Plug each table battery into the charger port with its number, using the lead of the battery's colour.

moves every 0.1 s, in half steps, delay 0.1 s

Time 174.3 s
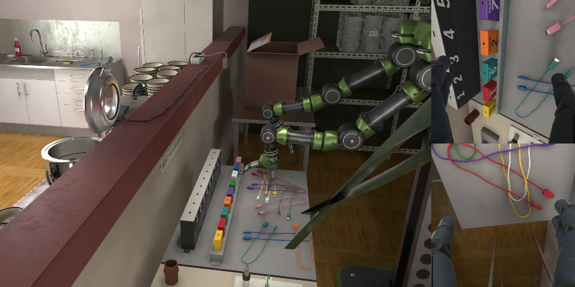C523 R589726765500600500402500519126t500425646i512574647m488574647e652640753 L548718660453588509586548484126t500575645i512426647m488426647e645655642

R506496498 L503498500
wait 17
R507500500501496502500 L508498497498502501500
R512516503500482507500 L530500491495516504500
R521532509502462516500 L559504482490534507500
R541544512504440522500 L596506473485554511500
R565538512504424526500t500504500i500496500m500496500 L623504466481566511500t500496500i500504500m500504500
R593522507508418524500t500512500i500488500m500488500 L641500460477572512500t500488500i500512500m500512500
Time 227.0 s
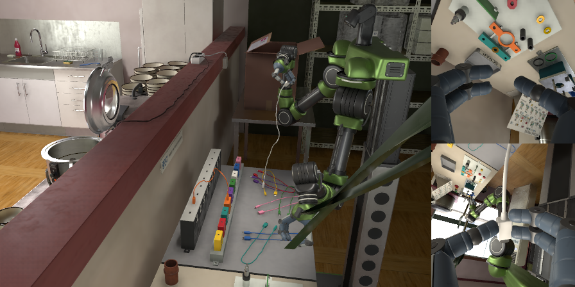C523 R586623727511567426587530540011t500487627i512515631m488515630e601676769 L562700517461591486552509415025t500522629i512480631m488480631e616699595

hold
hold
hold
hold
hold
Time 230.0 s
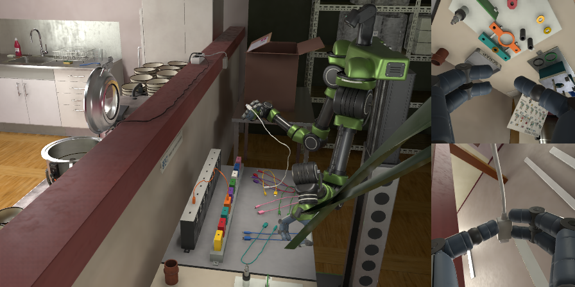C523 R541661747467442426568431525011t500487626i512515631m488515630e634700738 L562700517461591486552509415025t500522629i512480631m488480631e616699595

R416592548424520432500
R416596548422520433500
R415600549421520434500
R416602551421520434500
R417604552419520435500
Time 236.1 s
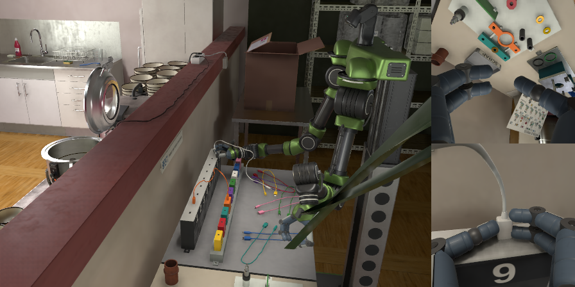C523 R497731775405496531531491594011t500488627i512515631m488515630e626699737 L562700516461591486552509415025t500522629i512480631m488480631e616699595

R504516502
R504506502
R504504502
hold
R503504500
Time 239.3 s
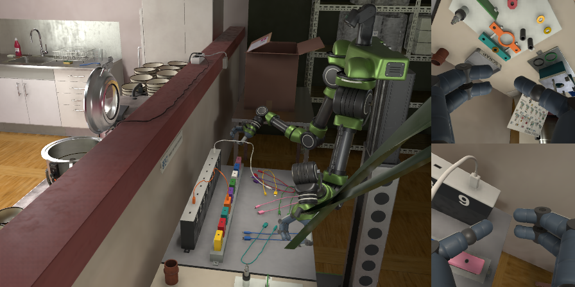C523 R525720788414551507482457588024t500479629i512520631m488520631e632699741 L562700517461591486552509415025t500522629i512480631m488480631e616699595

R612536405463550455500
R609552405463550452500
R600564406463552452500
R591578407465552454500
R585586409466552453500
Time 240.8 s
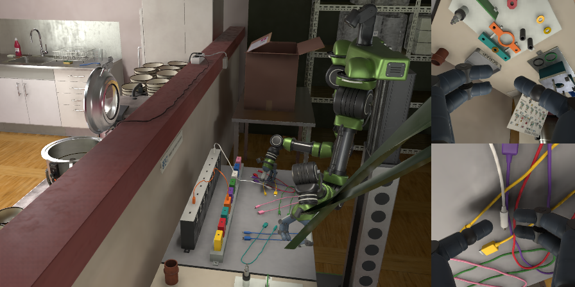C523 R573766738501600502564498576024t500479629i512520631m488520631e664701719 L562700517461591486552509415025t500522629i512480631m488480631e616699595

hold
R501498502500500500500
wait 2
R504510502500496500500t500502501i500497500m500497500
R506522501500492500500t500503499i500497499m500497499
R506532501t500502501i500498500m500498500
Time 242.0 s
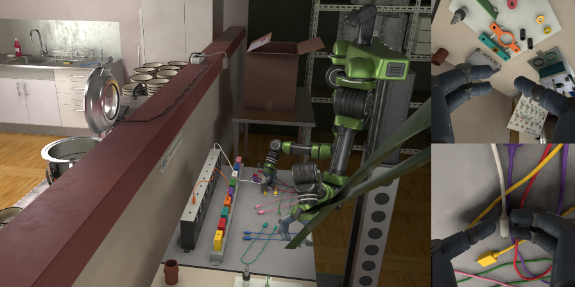C523 R574771738502600502562498578017t500482629i512516630m488516630e663701719 L562700517461591486552509415025t500522629i512480631m488480631e616699595

R493500490
R496502495
R503510500
R505518504
R506516505
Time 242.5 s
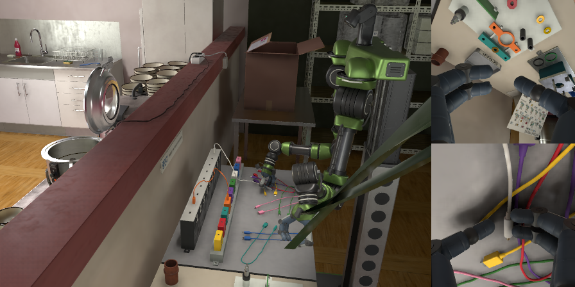C523 R572772736502600502562498578019t500481629i512517631m488517631e662701720 L562700517461591486552509415025t500522629i512480631m488480631e616699595

hold
Rt500504501i500496501m500496501
R504510502
Rt500504501i500496501m500496501
Rt500505500i500496501m500496501
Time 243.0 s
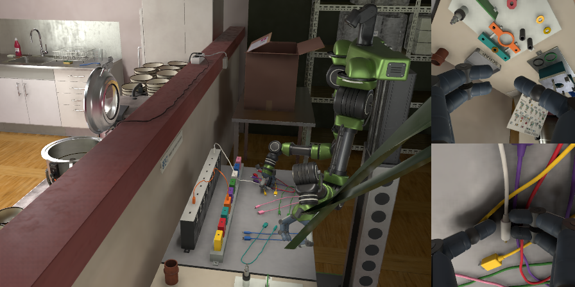C523 R573773737501600502562498578013t500485629i512514630m488515630e662701720 L562700516461591486552509415025t500522629i512480631m488480631e616699595

Rt500505500i500496501m500496501
Rt500505500i500501501m500501501
Rt500502499i500498500m500498500
Rt500507495i500494498m500494498
Rt500512491i500489495m500489495
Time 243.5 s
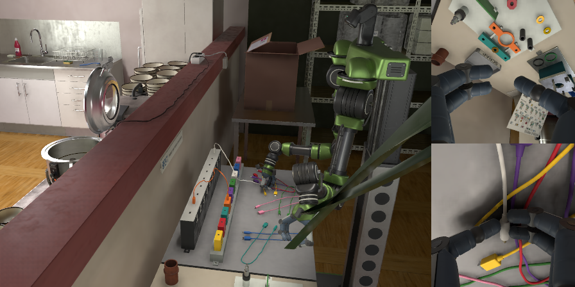C523 R573773737501600502562498578007t500489629i512513630m488514630e662701720 L562700516461591486552509415025t500522629i512480631m488480631e616699595

Rt500513491i500488495m500488495
hold
Ri500490496
hold
hold
R498472501501496509500
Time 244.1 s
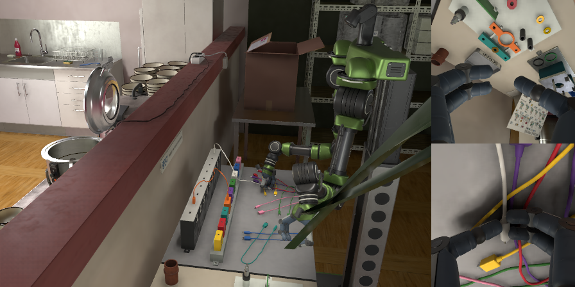C523 R573773737501600502562497578004t500491627i512512629m488512629e662701720 L562700517461591486552509415025t500522629i512480631m488480631e616699595

R491436501502492520500
R472396505505486541500
R455370505509482557500
R440362506512480568500
R430358506513480572500
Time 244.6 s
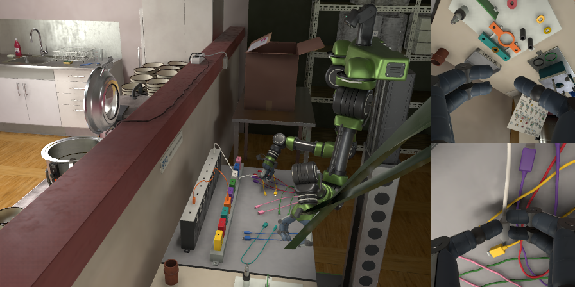C523 R566754737474596505554510584004t500491627i512511629m488512630e669700716 L562700516461591486552509415025t500522629i512480631m488480631e616699595

R424360508513480572500
R421362507513482569500
R423362506513482569500
R423360506515484568500
R427360505515484568500
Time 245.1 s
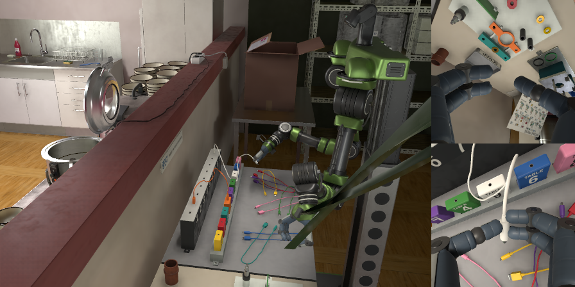C523 R550728738434575507535523591004t500491627i512511629m488512630e671699714 L562700517461591486552509415025t500522629i512480631m488480631e616699595

R429360504515484568500
R434360503515486568500
R432362502516486570500
R430380501522484575500
R426414499528480576500
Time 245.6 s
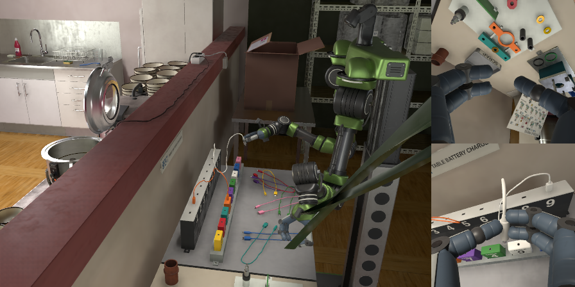C523 R535699739407535505514524596004t500491627i512511630m488512630e666700716 L562700517461591486552509415025t500522629i512480631m488480631e616699595

R438494500528482563500
R456572500525484546500
R480632497523488528500
R496656495520490518500
R509660491518490512500
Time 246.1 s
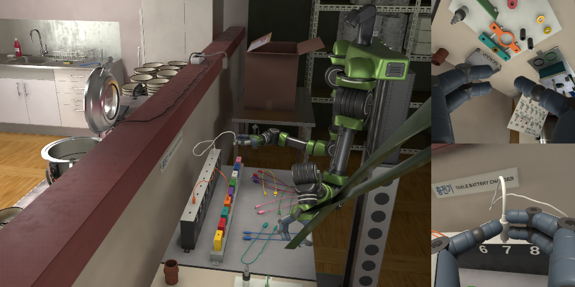C523 R524707738400498495495506600004t500491627i512511630m488512630e656702721 L562700517461591486552509415025t500522629i512480631m488480631e616699595

R515660489519492509500
R516642491517492510500
R513618493517494510500
R508574497511496509500
R504538499
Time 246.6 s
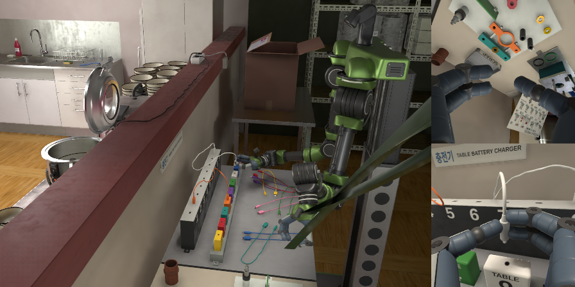C523 R526735736401492490490494599004t500491627i512511630m488512630e650702724 L562700517461591486552509415025t500522629i512480631m488480631e616699595

hold
hold
hold
hold
R507510503501500502500
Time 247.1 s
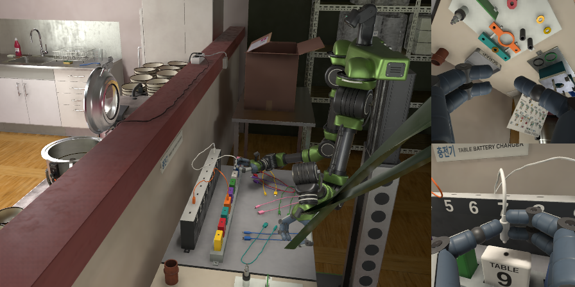C523 R526736736401491489490493599004t500491627i512511630m488512630e649702725 L562700517461591486552509415025t500522629i512480631m488480631e616699595

R510522503502500503500
R508526504
R502520503502500503500
R498514501
R496510501
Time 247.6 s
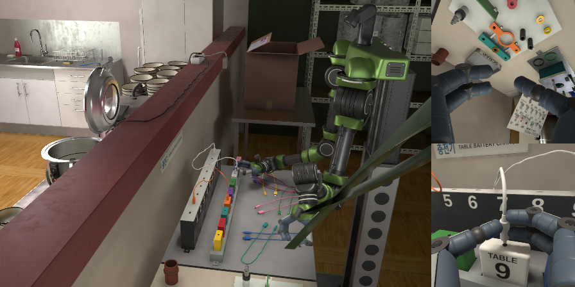C523 R527740737401489489490492599004t500491627i512511630m488512630e647702726 L562700517461591486552509415025t500522629i512480631m488480631e616699595

R497512500
R501512502
hold
hold
hold
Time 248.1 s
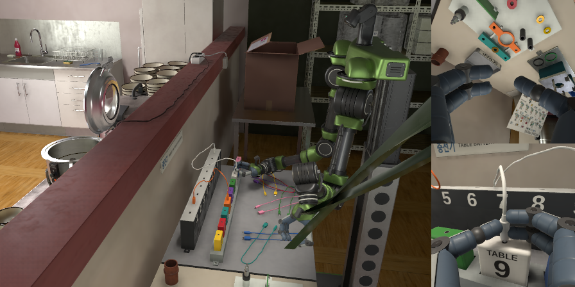C523 R526742737401489489490491599004t500491627i512511630m488512630e646702726 L562700516461591486552509415025t500522629i512480631m488480631e616699595

hold
hold
hold
Rt500510493m500490495
Rt500508495i500492496m500492496
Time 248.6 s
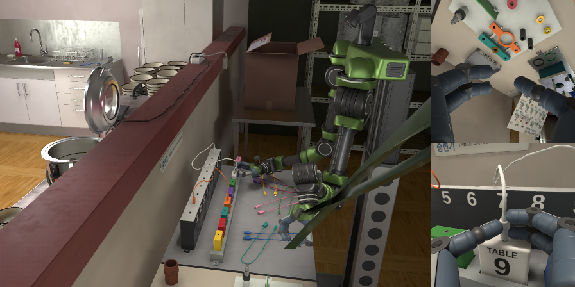C523 R526742737401489489490491599003t500491627i512511630m488512630e646702726 L562700517461591486552509415025t500522629i512480631m488480631e616699595

R503504500t500505498i500494498m500494498
R503506500t500503499i500496498m500496498
R503512500t500501500i500498499m500498499
R501516502500500497500t500501500
R501520502i500497499m500497499
R501520502t500502499
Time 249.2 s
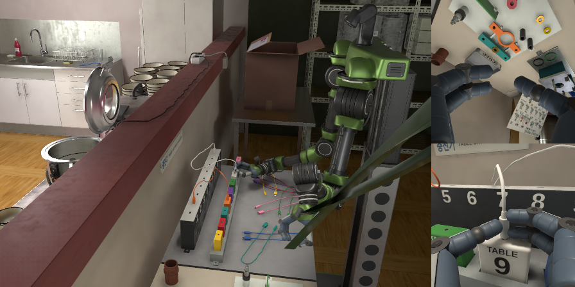C523 R527743737401489489490491599004t500491628i512512631m488512630e645702727 L562700517461591486552509415025t500522629i512480631m488480631e616699595

R500514500500500497500
Rt500502499i500498499m500497499
R503508500t500503499
R503500500i500498499m500496498
R501494502t500504498m500495497
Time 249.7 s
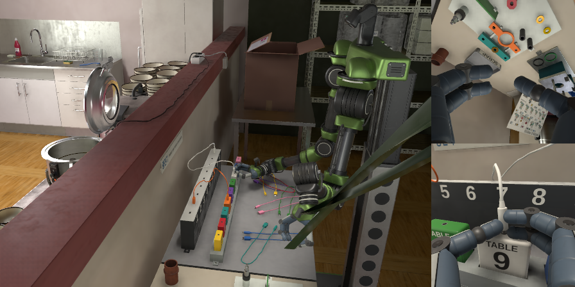C523 R526745737401491489490490599002t500492628i512509629m488511630e644702727 L562700516461591486552509415025t500522629i512480631m488480631e616699595

R501490502i500497499m500494497
Rt500505497
Rm500493497
Ri500498500
Rt500502500i500499500m500496499
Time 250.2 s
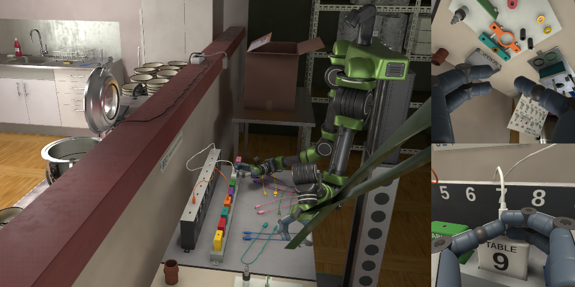C523 R526744737401492489490491599000t500495626i512506628m488509629e646702727 L562700517461591486552509415025t500522629i512480631m488480631e616699595

Rt500500501
hold
Rt500499501i500500501m500499500
hold
hold
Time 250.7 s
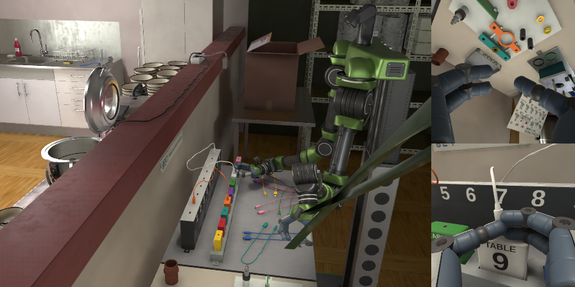C523 R526744737401492489490491599000t500496627i512506629m488507629e646702727 L562700517461591486552509415025t500522629i512480631m488480631e616699595

Rt500500501
Rt500498501i500501500m500501500
Rt500492502i500507501m500506501
Rt500485502i500513501m500511501
Rt500485501i500513501m500512501
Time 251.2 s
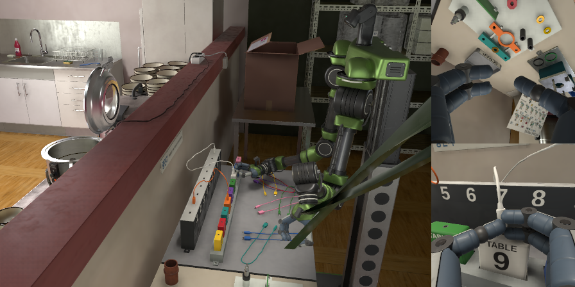C523 R526744737401492489490491599000t500493628i512507630m488508629e646702726 L562700517461591486552509415025t500522629i512480631m488480631e616699595

Rt500490501
hold
hold
hold
hold
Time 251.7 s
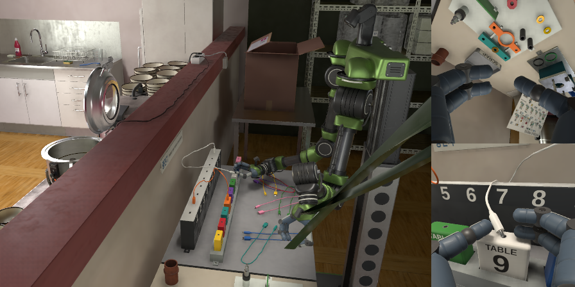C523 R526744737401492489490491599025t500478630i512520631m488520630e646702726 L562700517461591486552509415025t500522629i512480631m488480631e616699595

hold
hold
hold
hold
R503494500503494488500
R504488499510488476500
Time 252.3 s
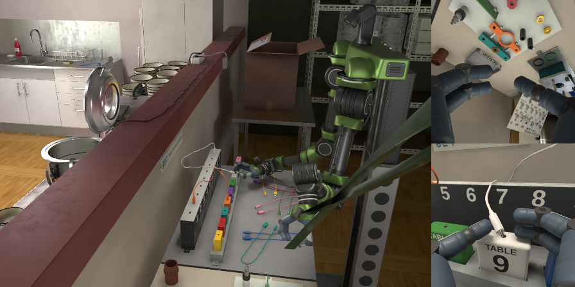C523 R526744737401492489490491599025t500478630i512520631m488520630e646702727 L562700517461591486552509415025t500522629i512480631m488480631e616699595

R504484499514484465500
R503484500516482461500
R501484502515482459500
R501484502515482459500
R500486500515482459500
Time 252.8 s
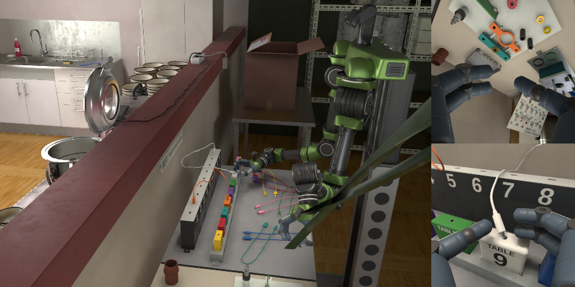C523 R527742736403514479477486596025t500478630i512520631m488520630e648702725 L562700517461591486552509415025t500522629i512480631m488480631e616699595

R497486500515482459500
R497490500515482459500
R497492500515482459500
R496492498515482459500
R496494498515482459500
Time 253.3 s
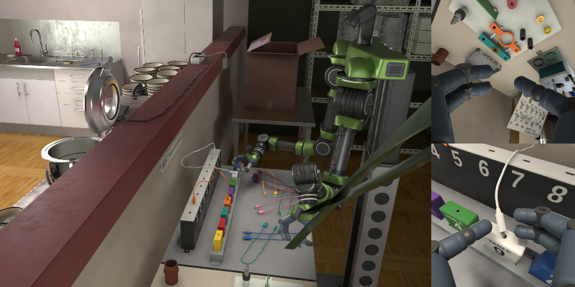C523 R526740735415543471461485591025t500478630i512520631m488520630e643702728 L562700517461591486552509415025t500522629i512480631m488480631e616699595

R493496497515480459500
R493500497516480461500
R492502496515480459500
R492504496515482459500
R491506494515482459500
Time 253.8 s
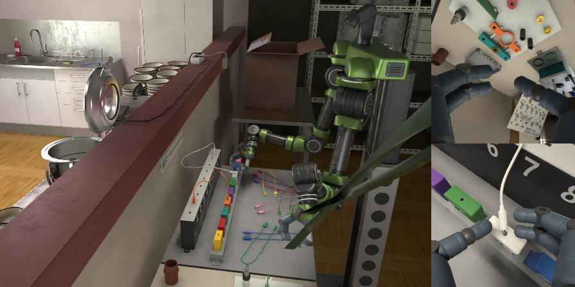C523 R525741735435568467446489583025t500478630i512520631m488520630e631700733 L562700517461591486552509415025t500522629i512480631m488480631e616699595

R492506496515484462500
R495504496510488473500
hold
hold
hold
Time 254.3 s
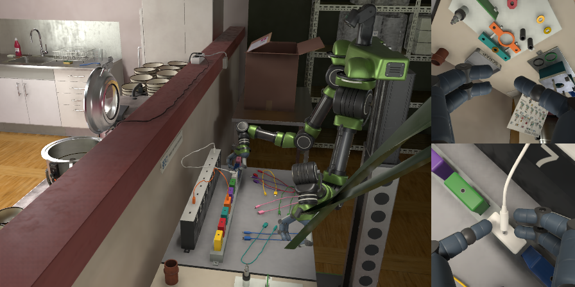C523 R524742734456584468436496577025t500478630i512520631m488520630e618697736 L562700517461591486552509415025t500522629i512480631m488480631e616699595

hold
hold
R496508498
R491516494
R487520492
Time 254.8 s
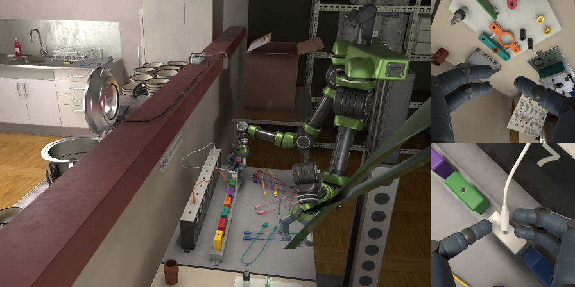C523 R524743733457584468436496576025t500478630i512520631m488520630e618696736 L562700517461591486552509415025t500522629i512480631m488480631e616699595

R488518494
R492512496502500499500
R496508498
R499504498
hold
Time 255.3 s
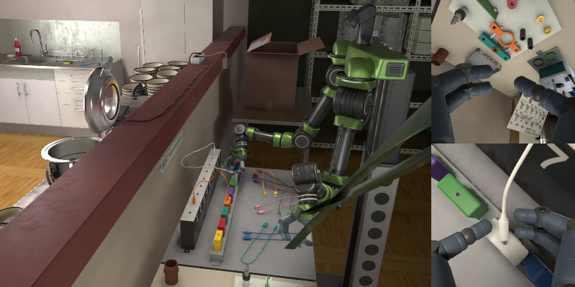C523 R521746732457585468436496576025t500478630i512520631m488520630e616696736 L562700517461591486552509415025t500522629i512480631m488480631e616699595

hold
Rt500504500i500496500m500496500
Rt500505500i500495500m500495500
Rt500505500i500495500m500495500
Rt500505500i500495500m500495500
Rt500505500i500495500m500495500
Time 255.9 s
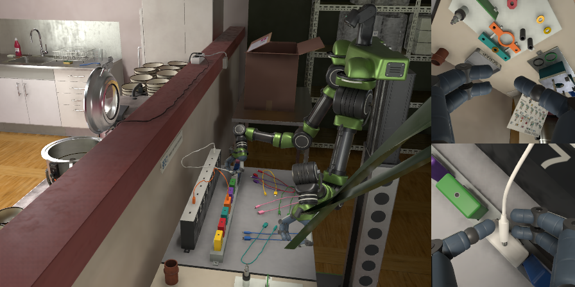C523 R521747732457585468436496576017t500483630i512516631m488516630e616696736 L562700517461591486552509415025t500522629i512480631m488480631e616699595

Rt500505500i500495500m500495500
Rt500505500i500495500m500495500
Rt500501500i500495500m500500499
Rt500504498i500497499m500497499
Rt500510493i500493495m500492496
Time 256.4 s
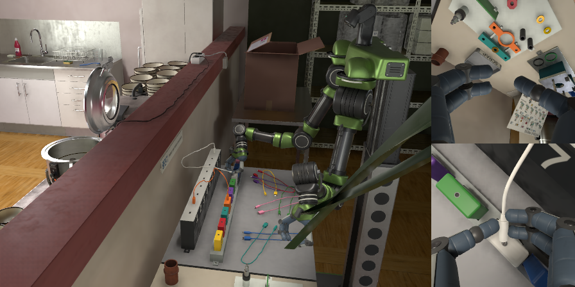C523 R521747732457585468436496576007t500487631i512511632m488512631e616696736 L562700517461591486552509415025t500522629i512480631m488480631e616699595

Rt500515489i500490493m500488494
Rt500515489i500489493m500488493
hold
hold
hold
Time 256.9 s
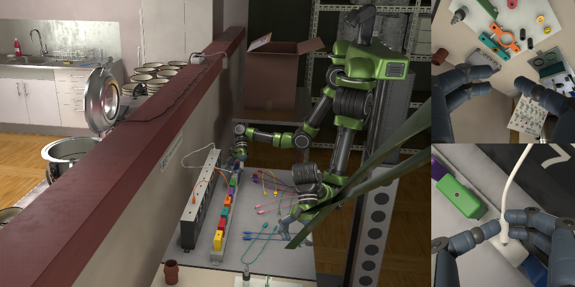C523 R521747732457585468436496576004t500490628i512510630m488511631e616696736 L562700517461591486552509415025t500522629i512480631m488480631e616699595

R502490503493504515500t500513492
R504482505488510528500
R505478506481514538500
R505476506480516541500
R507478507480518544500
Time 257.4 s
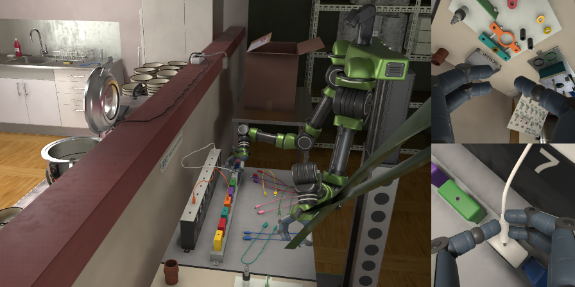C523 R521744732444575466440492580004t500490628i512510630m488511631e624698735 L562700517461591486552509415025t500522629i512480631m488480631e616699595

R507480507480518544500
R509482506480518544500
R507484507480518544500
R510486507480518544500
R511488509480516544500
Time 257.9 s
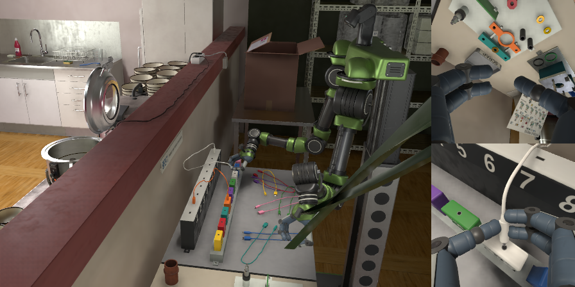C523 R521740733422552465453488587004t500490628i512510630m488511631e634701732 L562700517461591486552509415025t500522629i512480631m488480631e616699595

R513492508480516544500
R511492509482518543500
R512494506482518543500
R513494508482518543500
R513496508480516544500
